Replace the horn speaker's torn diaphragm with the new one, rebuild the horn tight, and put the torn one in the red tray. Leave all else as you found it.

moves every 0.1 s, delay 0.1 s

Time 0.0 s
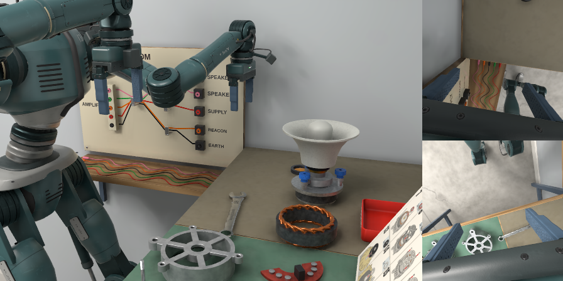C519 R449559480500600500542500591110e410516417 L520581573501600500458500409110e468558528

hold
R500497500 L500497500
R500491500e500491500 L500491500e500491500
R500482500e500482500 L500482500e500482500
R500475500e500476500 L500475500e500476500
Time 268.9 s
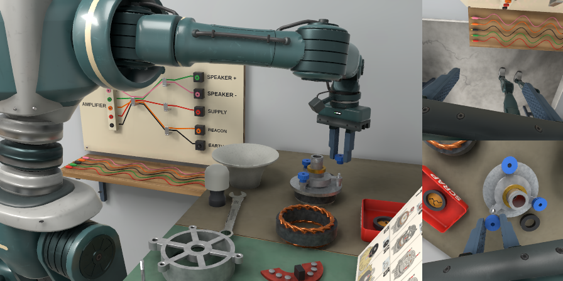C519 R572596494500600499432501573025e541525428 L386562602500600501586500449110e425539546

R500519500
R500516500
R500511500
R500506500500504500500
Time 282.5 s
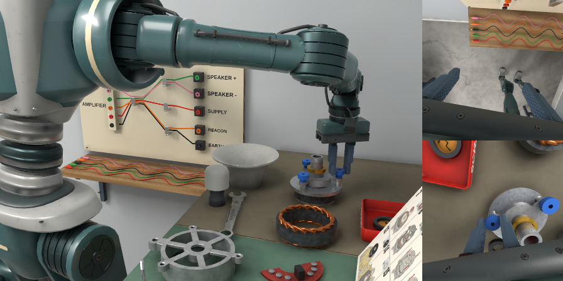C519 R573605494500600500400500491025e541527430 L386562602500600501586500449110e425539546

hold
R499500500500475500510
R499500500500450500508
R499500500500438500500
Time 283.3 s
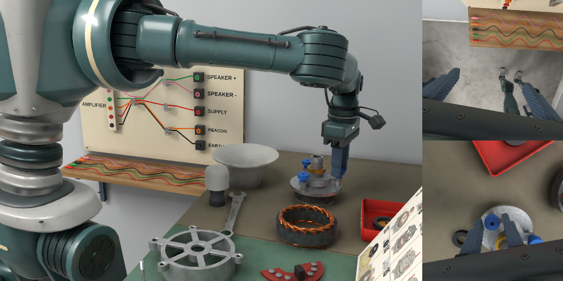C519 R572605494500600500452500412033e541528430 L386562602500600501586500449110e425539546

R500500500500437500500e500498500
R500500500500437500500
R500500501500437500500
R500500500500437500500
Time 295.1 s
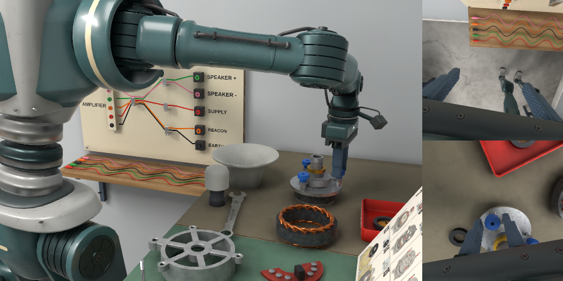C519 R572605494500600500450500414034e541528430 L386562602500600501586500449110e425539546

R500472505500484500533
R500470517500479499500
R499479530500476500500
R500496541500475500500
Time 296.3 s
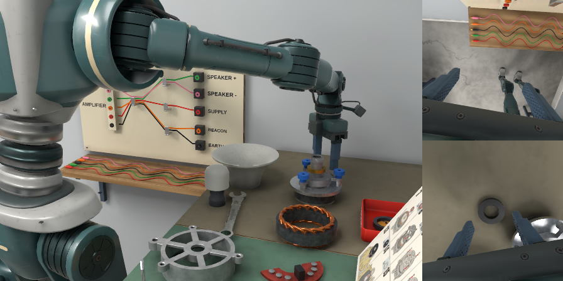C519 R572613525500600499539499408067e538537462 L386562602500600501586500449110e425539546

hold
hold
hold
R501507501
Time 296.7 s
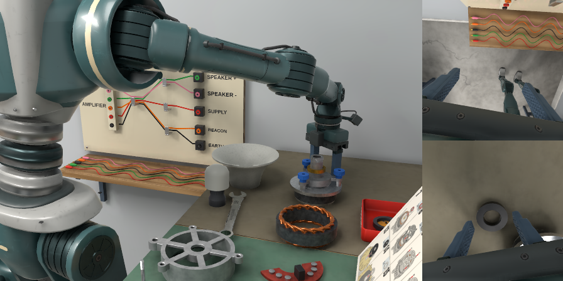C519 R572618525500600500549500413067e537539463 L386562602500600501586500449110e425539546

R501513501
R500512501
R500506500
R500502500
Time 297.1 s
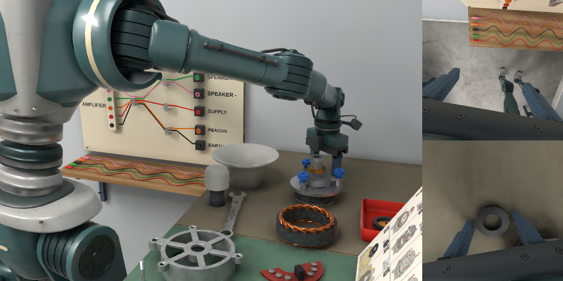C519 R572622526500600500549500413067e535541465 L386562602500600501586500449110e425539546

hold
hold
R500500500500500500484
hold
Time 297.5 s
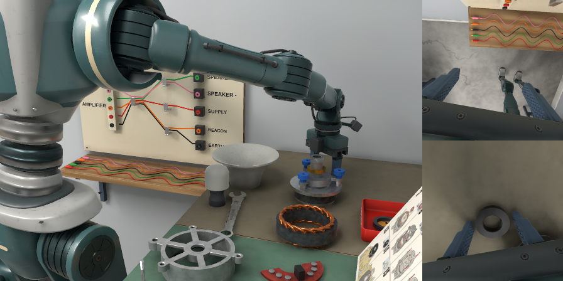C519 R572622526500600500549500413067e535541465 L386562602500600501586500449110e425539546

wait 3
R500500500500500500494
hold
hold
R500486500
R499470499
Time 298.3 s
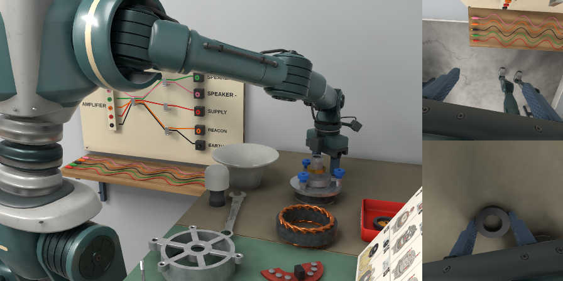C519 R572622526500600500549500413055e535541465 L386562602500600501586500449110e425539546

R497456493
R493452486499500500500
R490453476
R486456469e509475454
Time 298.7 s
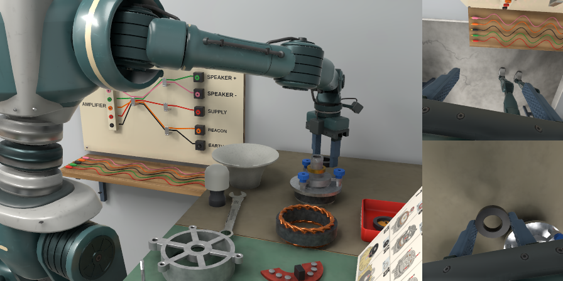C519 R571607523500600500549500413055e540533457 L386562602500600501586500449110e425539546

R484459464
R483462463500500501500
R482468461
R483479462
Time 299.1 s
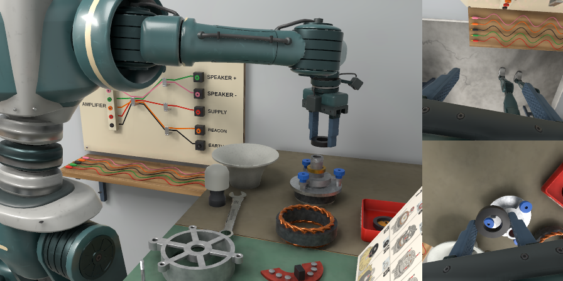C519 R565589509501600500549500413055e542525438 L385562602500600501586500449110e425539546

R488504474
R495526488
R499525496
R500510499
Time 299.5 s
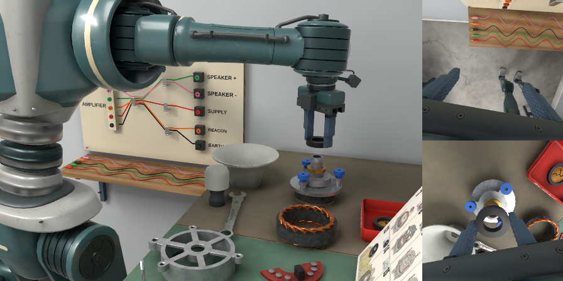C519 R560589498500600500549500413055e541524426 L385562602500600501586500449110e425539546

hold
hold
R500509501
R501518501
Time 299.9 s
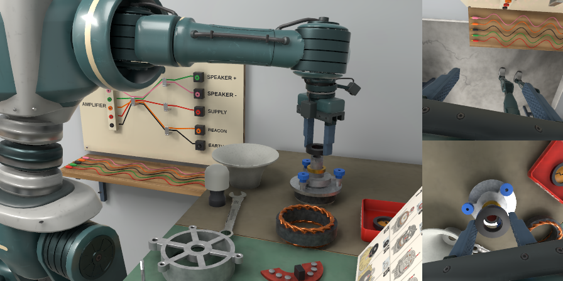C519 R560591498500600500549500413055e541524426 L385562602500600501586500449110e425539546

R500522501
R500519500
R500514500
R501509500
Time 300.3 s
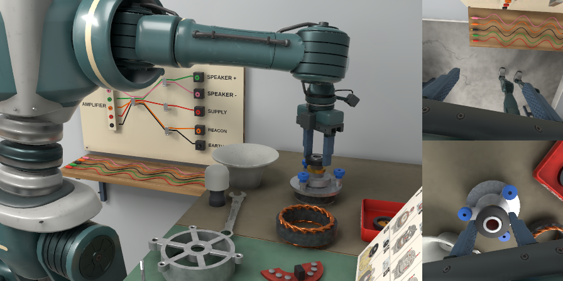C519 R560599498500600500549500413055e541526428 L386562602500600501586500449110e425539546

hold
hold
hold
R500500500500500500513
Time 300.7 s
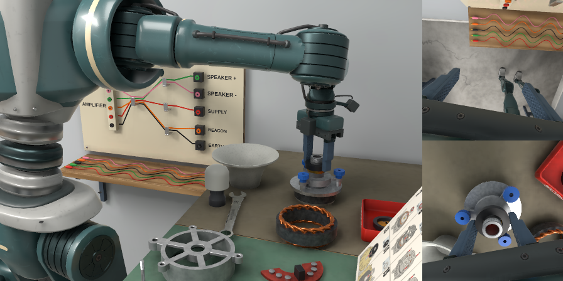C519 R560602498500600500549500413055e541527428 L385562602500600501586500449110e425539546

hold
hold
hold
R500492500
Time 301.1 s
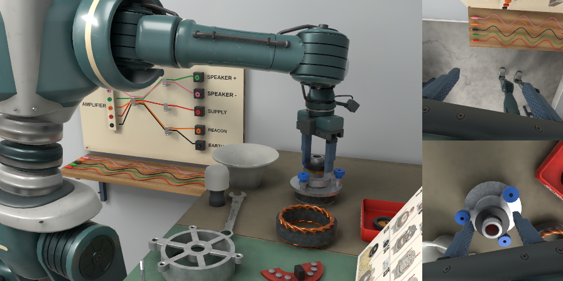C519 R560602498500600500549500413068e541527428 L386562602500600501586500449110e425539546

R500478500
R498464501500500500472
R496456502
R487463508
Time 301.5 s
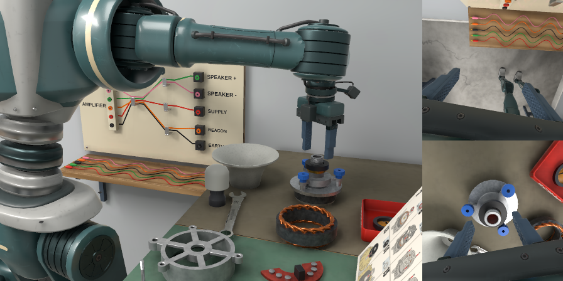C519 R559591498500600500549500413062e541525427 L386562602500600501586500449110e425539546

R473481516e502494508
R462501522e503497517
R458513524e503502522
R458518525e502509524
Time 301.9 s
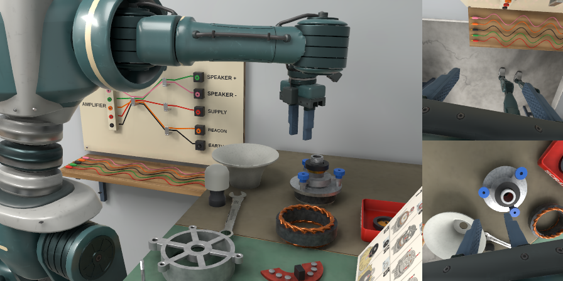C519 R548585505500600500549500413040e542522430 L385562602500600501586500449110e425539546

R458520524e501511526
R459520524e500510529
R459520524e499509531
R461519522e498509530
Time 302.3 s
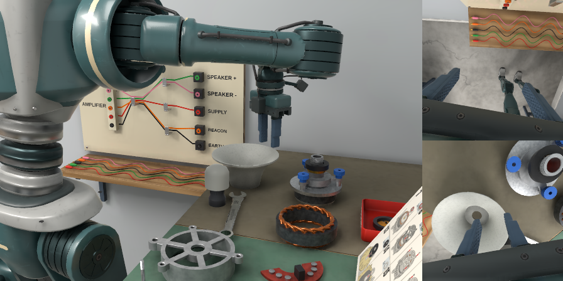C519 R531593515500600499549499413040e542526440 L385562602500600501586500449110e425539546

R466517520
R475513514
R488506507
hold
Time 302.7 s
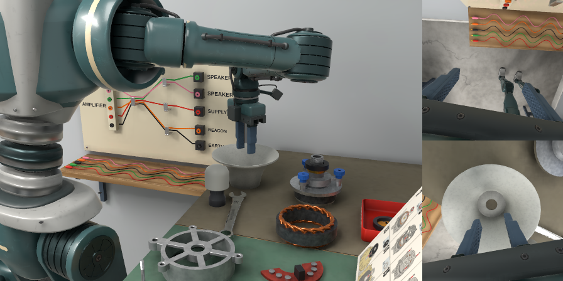C519 R518599522500600499549499413040e541530452 L385562602500600501586500449110e425539546

hold
hold
hold
R501514501
R502528501
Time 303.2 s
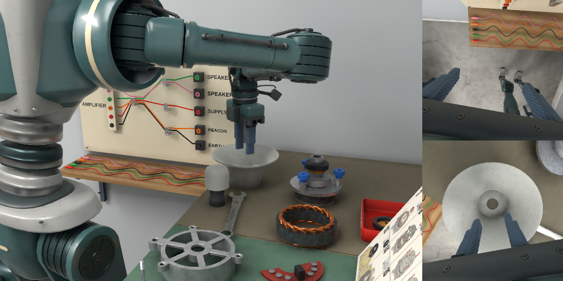C519 R518600522500600500549500413040e541530452 L386562602500600501586500449110e425539546

R501538500
R501537500
R500531500
R500522500501500500524
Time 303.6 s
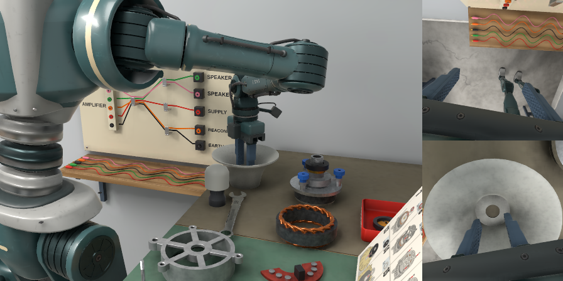C519 R519613522500600499549500413040e540536454 L386562602500600501586500449110e425539546

R500512500
R500506499
hold
hold
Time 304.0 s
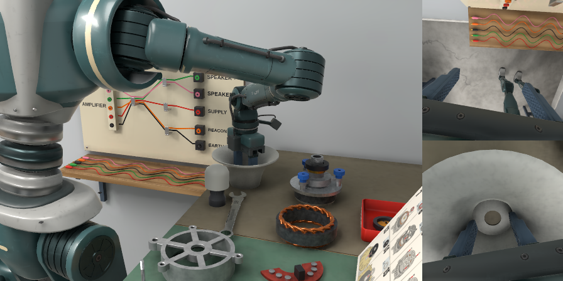C519 R519619522500600500549500413057e539538455 L385562602500600501586500449110e425539546

hold
R505488497
R512475493
R523464488500500500500
R531462482
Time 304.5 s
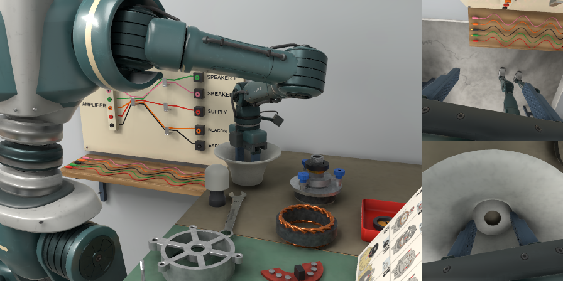C519 R521615521500600500549500413059e540536452 L386562602500600501586500449110e425539546

R536461479
R537461478
R536462479e502480473
R537462479
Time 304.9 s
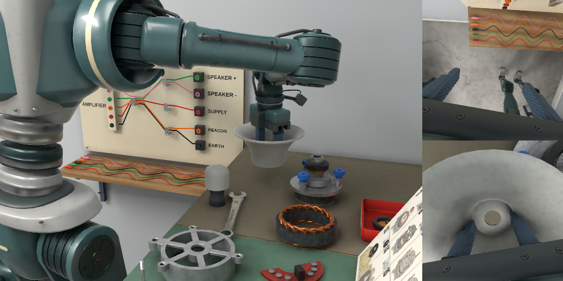C519 R534599513500600500549500413059e542529440 L386562602500600501586500449110e425539546

R536463479
R537464478
R537472478
R536484479
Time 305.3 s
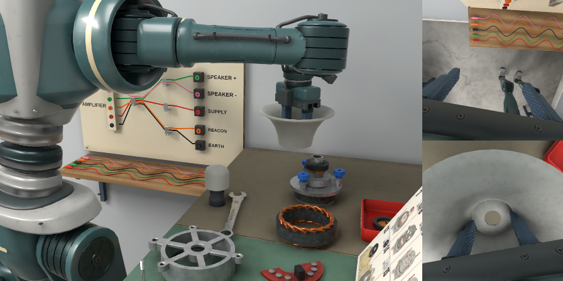C519 R550584504500600500549500413059e542523430 L386562602500600501586500449110e425540546

R523509486
R511527493
R502525498
hold
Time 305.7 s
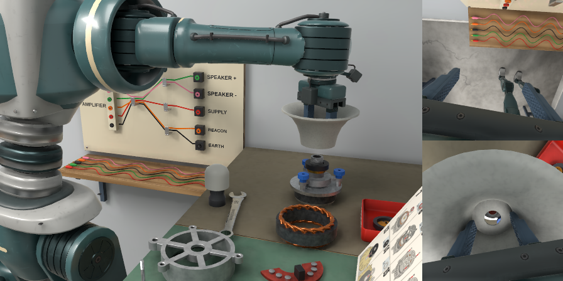C519 R560585498500600500549500413059e541523426 L386562602500600501586500449110e425540546

hold
hold
R500507501
R500514502
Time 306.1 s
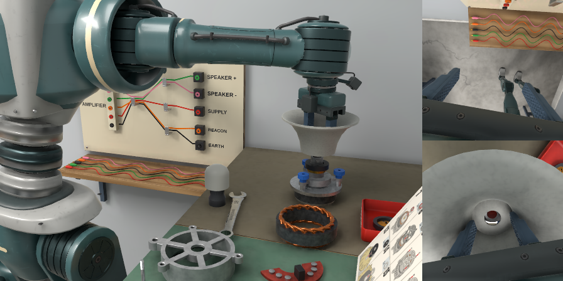C519 R560588498500600500549500413059e541524426 L385562602500600501586500449110e425540546

R500516501
R500512500
R500509500
R500505500
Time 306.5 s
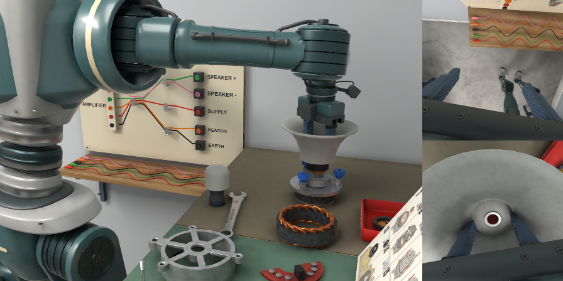C519 R560594498500600500549500413059e541525427 L386562602500600501586500449110e425540546

R500502500
hold
hold
hold
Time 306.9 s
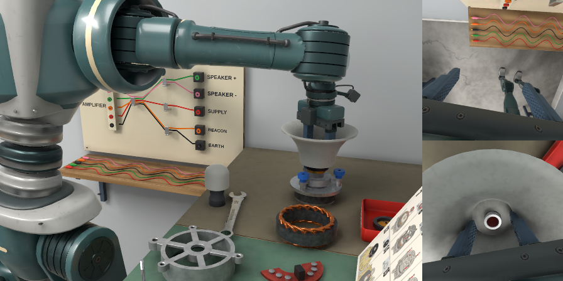C519 R560596498500600500549500413059e541526427 L386562602500600501586500449110e425540546

R500499500500500499490
R500499500500500499490
R500499500500500500490
R500500500500500500491
hold
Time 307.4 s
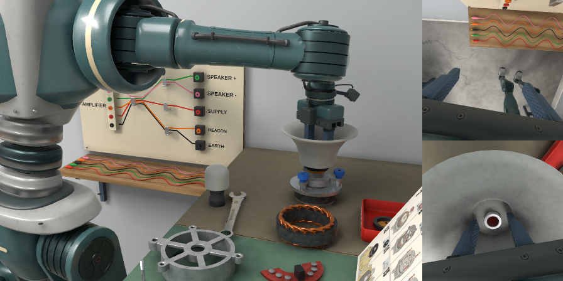C519 R560595498500600500549500413049e541525427 L385562602500600501586500449110e425540546

hold
R500492499
R500478500
R500462500500499500500
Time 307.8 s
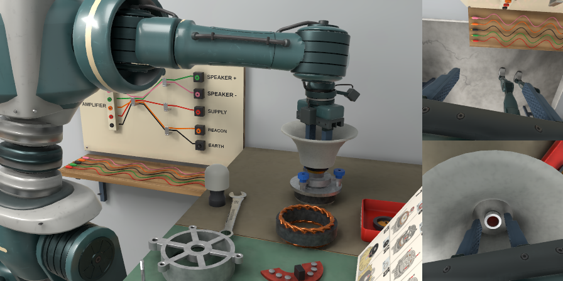C519 R560594498501600500549500413040e541525427 L386562602500600501586500449110e425540546

R499452500500497500500e500486496
R499447500500490500530
R498447500499480501500
R487457499499472501500
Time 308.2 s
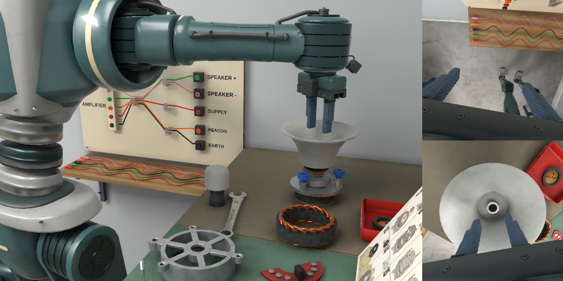C519 R560576498501600500554500416045e541520425 L385562602500600501586500449110e425539546

R470474498500470500500
R457494496500470500500
R452509495500470500500
R451518495499470500500
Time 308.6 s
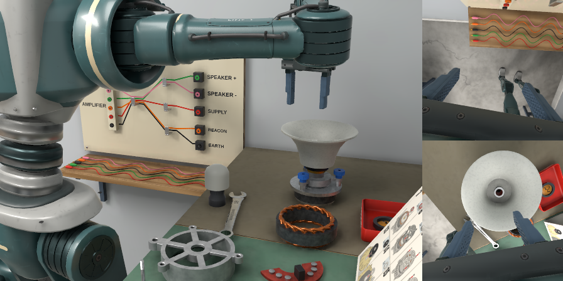C519 R549564497501600500584500445070e541518423 L385562602500600501586500449110e425539546

R450521495499470501500
R450520495500470501500
R449520495500470501500
R449520495500470500500
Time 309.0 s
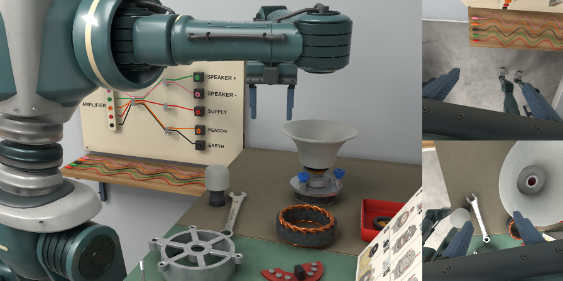C519 R529572495501600500599499485070e540520421 L386562602500600501586500449110e425539546

R449520496500470500500e503504514
R453523496500470501500e503504517
R458530496500470501500
R469536496499470500500
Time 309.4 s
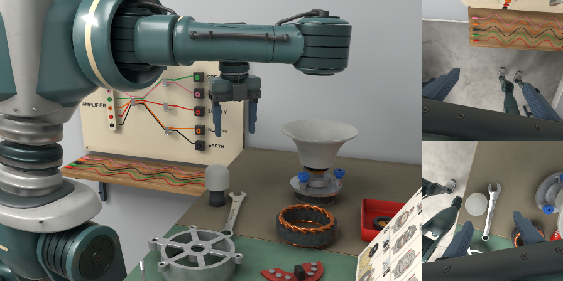C519 R508580493501600500596499529070e541522426 L385562602500600501586500449110e425539546

R482539498500470500500
R493530499500477501500
R499515500500488501500
R500504500500497500500
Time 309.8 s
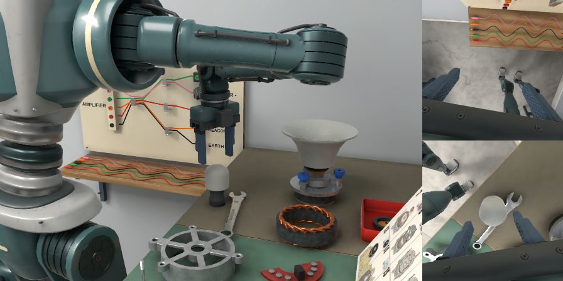C519 R499595492500600500577500564070e542527432 L386562602500600501586500449110e425539546

hold
hold
R501513500
R502527500
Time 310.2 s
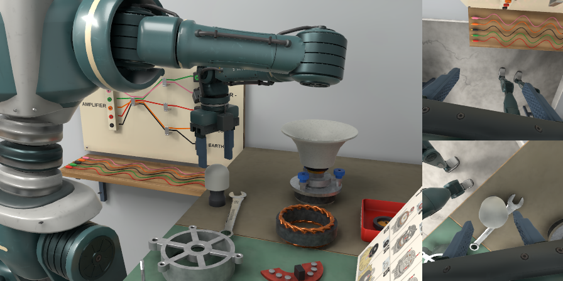C519 R499596492500600500575500566070e542528432 L385562602500600501586500449110e425539546

R501530500
R500523500
R500514500
R500507500
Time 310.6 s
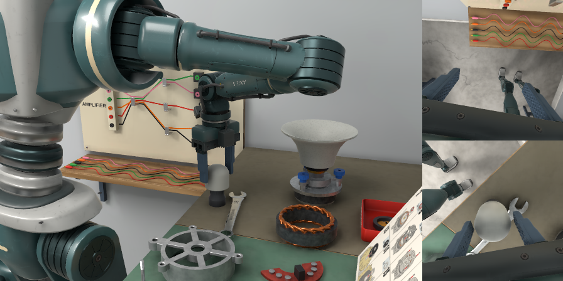C519 R500606492500600500575500566070e541532433 L386562602500600501586500449110e425539546

hold
hold
R500500500500500500484
hold
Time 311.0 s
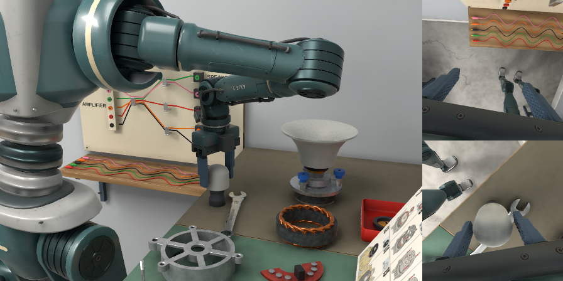C519 R500608492500600500575500566070e541532434 L386562602500600501586500449110e425539546

hold
hold
hold
hold
R500485500500494500496
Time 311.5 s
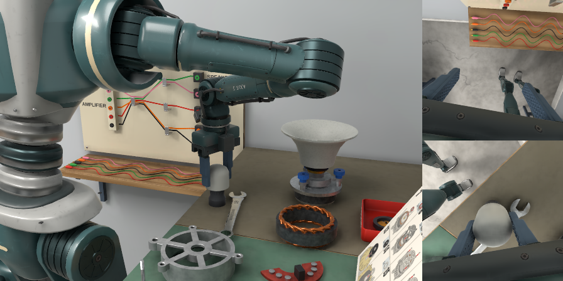C519 R500608492500600500575500566057e541532434 L386562602500600501586500449110e425539546

R500470500500488500500
R501456500500482500500e502480493
R504449500500479500500
R513448502500477500500
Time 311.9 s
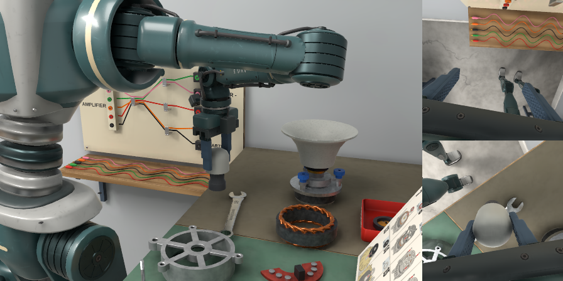C519 R500595492500600500561500579057e542528432 L386562602500600501586500449110e425539546

R523452502500477500500
R533457503500477500500
R539462504499476500500
R542465505499476500500
